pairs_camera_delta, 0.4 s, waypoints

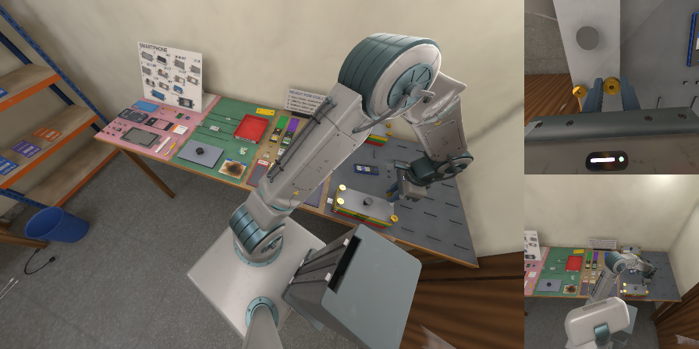R 461 74 625, 0 54 84, 30 -80 51, 24. Base. Head -51 57. Camera 690, 0 -54 -84

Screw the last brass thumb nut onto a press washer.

position x=+21 y=+13 z=+0 rotation rx=+0.0 ry=+0.3 rz=-0.1 grip=-8 | base forward=+0 left=+0 turn_left=+0.0
